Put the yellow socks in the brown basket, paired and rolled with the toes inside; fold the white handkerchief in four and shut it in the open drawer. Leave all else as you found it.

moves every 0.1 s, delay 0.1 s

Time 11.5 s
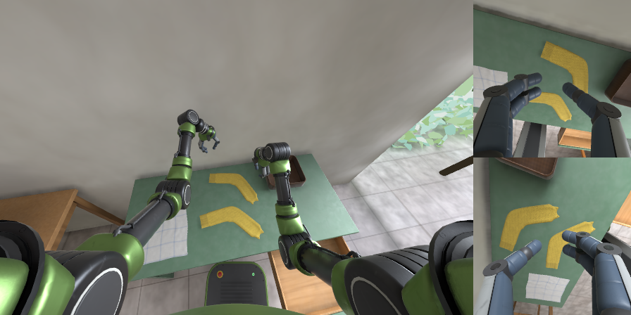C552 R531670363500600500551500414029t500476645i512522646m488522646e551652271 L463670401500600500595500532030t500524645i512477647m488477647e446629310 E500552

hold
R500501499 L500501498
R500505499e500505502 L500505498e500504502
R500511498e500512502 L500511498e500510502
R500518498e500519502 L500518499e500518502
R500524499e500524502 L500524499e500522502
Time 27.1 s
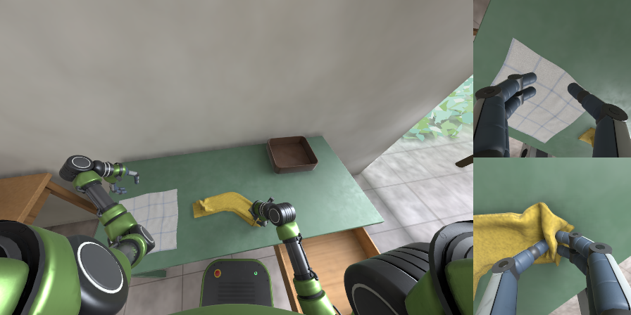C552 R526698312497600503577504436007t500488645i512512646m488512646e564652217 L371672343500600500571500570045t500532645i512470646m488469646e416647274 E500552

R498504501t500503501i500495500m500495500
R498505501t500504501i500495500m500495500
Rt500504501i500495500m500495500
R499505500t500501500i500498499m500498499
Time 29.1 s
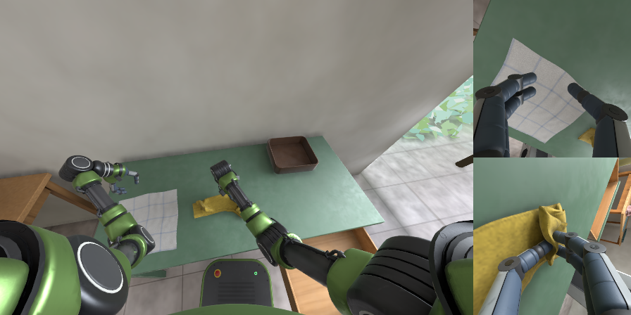C552 R506695329557569455554428457000t500493645i512509647m488509647e534648275 L371672343500600500571500570045t500532645i512470646m488469646e416647273 E500552

hold
hold
hold
R502499499
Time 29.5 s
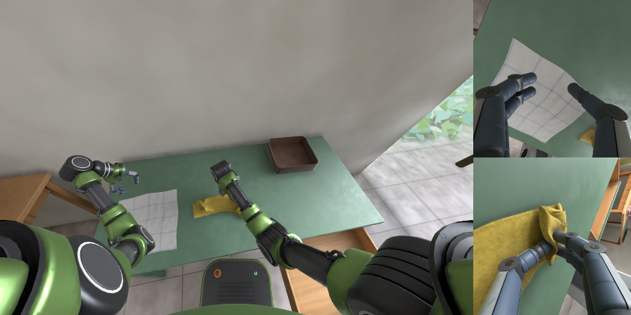C552 R506695329556570455555428457000t500493645i512509647m488509647e534648275 L371672343500600500571500570045t500532645i512470646m488469646e416647273 E500552

hold
hold
hold
R496497503501500500500t500510495i500490495m500491496
R491492507502500502500t500500498i500499498m500500498
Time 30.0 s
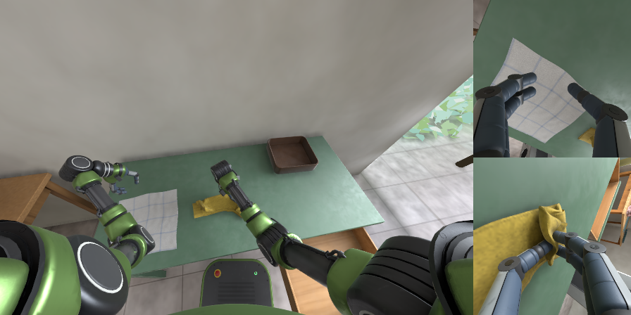C552 R506695329556570456555428457000t500493645i512509647m488509647e534648275 L371672343500600500571500570045t500532645i512470646m488469646e416647273 E500552

R488484509508500510500t500484500i500513499m500513499
R491477507514500518500t500477501i500519500m500520500
R498476501519501523500t500477501i500521500m500520500
R506477495520501525500t500487500i500513500m500512500
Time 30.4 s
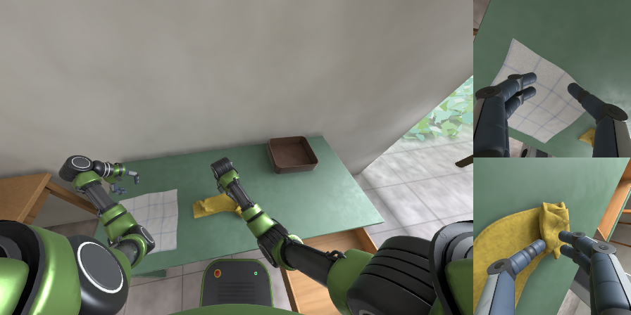C552 R502689332544583466565444448034t500474646i512524647m488525647e537650271 L371672343500600500571500570045t500532645i512470646m488469646e416647273 E500552

R513483489521501526500t500495500m500505500
R518488485521501526500
R522492483521501526500
R523495482520501525500
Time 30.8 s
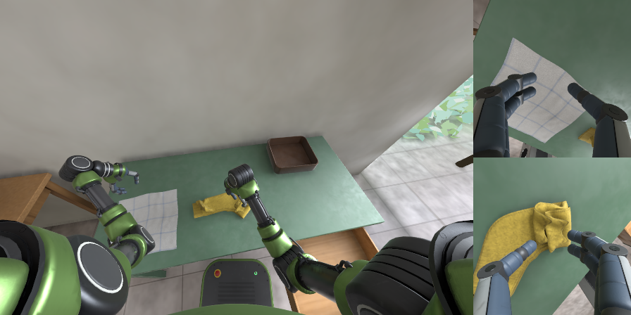C552 R506685329516598488576480438045t500468646i512530647m488530647e551656254 L371672343500600500571500570045t500532645i512470646m488469646e416647273 E500552

R522498482520500525500
R520502482521500525500
R519506483521501526500
R517509485520501525500
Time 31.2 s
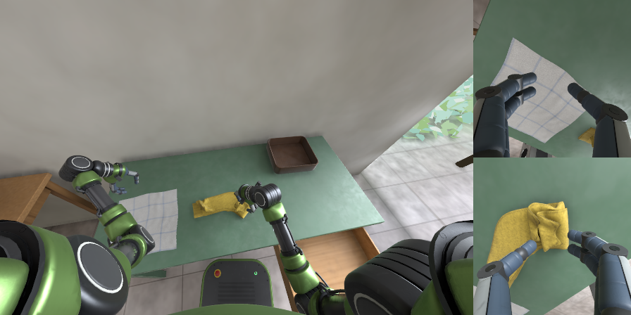C552 R512685324486598512576518438045t500468646i512530647m488530647e562655228 L371672343500600500571500570045t500532645i512470646m488469646e416647274 E500552

R513507490514502518500
hold
R502501499503501503500
hold
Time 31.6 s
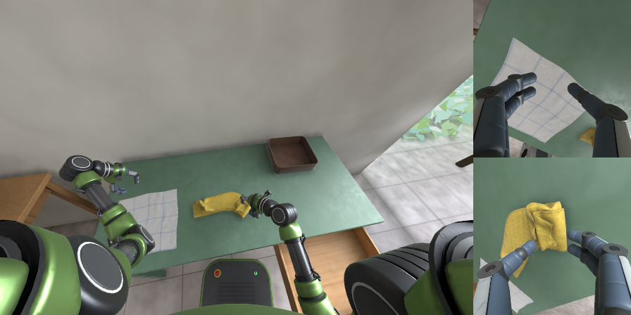C552 R515687322471593524571538440045t500468646i512530647m488530647e563652215 L371672343500600500571500570045t500532645i512470646m488469646e415647274 E500552

hold
R501500499
R501504499500499500500t500505500i500495500m500495500
R501513500500498500500
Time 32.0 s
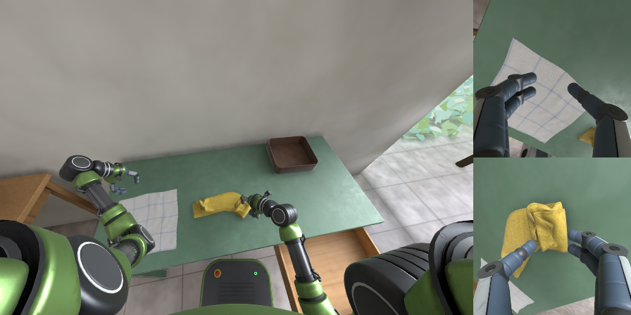C552 R515687322471593524571538441043t500469646i512530647m488529647e563652214 L371672343500600500571500570045t500532645i512470646m488469646e416647274 E500552

R500521501500497500500t500505500i500495500m500495500
R500524501500497500500t500505500i500495500m500495500
R501521501t500505500i500495500m500495500
R501517500t500505500i500495500m500495500
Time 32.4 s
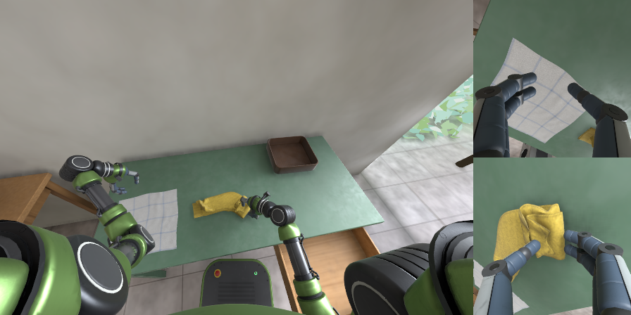C552 R514694322471593523573537443030t500476646i512523647m488523647e563652215 L371672343500600500571500570045t500532645i512470646m488469646e416647274 E500552

R501511499t500505500i500495500m500495500
Rt500505500i500495500m500495500
R501503499t500505500i500495500m500495500
Rt500505500i500495500m500495500
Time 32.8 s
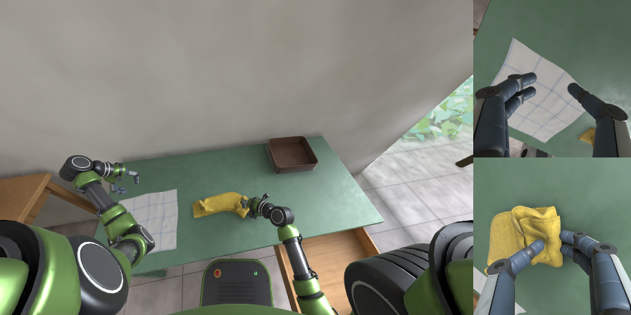C552 R514697322471593523573537443019t500481646i512517646m488517646e562652215 L371672343500600500571500570045t500532645i512470646m488469646e416647274 E500552

Rt500505500i500496500m500495500
Rt500506500i500496500m500495500
R500501499t500506500i500496500m500495500 L501499499
Rt500506499i500495500m500495500
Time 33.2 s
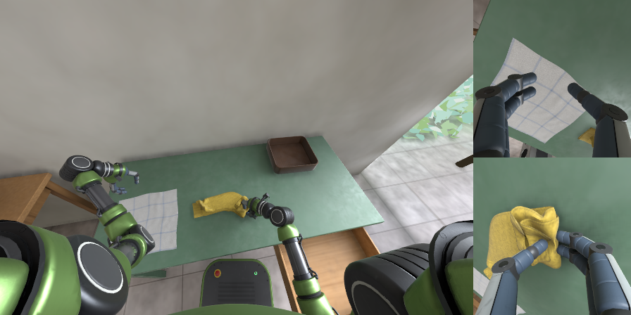C552 R515697322471593523573537443009t500486646i512513646m488512647e562652215 L371672343500600500571500570045t500532645i512470646m488469646e416647274 E500552

Rt500507499i500495500m500495500
R501501499t500507499i500495500m500495500
Rt500501500i500495500m500494500
R501502499t500501499i500494499m500494499
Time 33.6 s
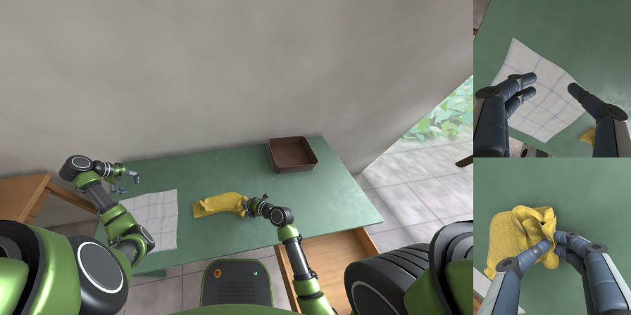C552 R514697323470593523573538443003t500489647i512510647m488508647e563652215 L371672343500600500571500570045t500532645i512470646m488469646e416647274 E500552

R499497500499496496500i500493499m500493499
R495487501498491488500i500493499m500493499
R490478503496486481500
R485473506496484477500t500504499i500497499m500497499
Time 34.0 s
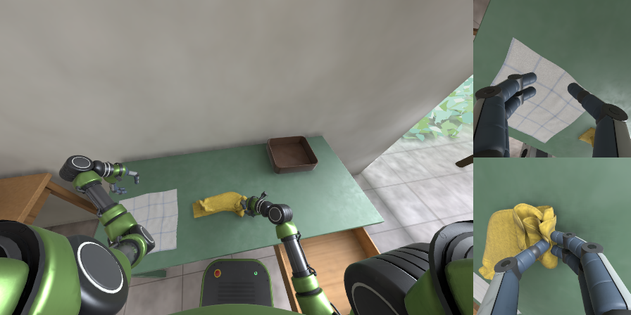C552 R513694323479596519581528449000t500487646i512505648m488503648e563654221 L371672343500600500571500570045t500532645i512470646m488469646e415647274 E500552

R481473507495483476500t500509497i500494497m500495497
R476475508495483476500t500513495i500491496m500492496
R472479509495483476500t500514494i500490495m500491495
R468482510495483476500
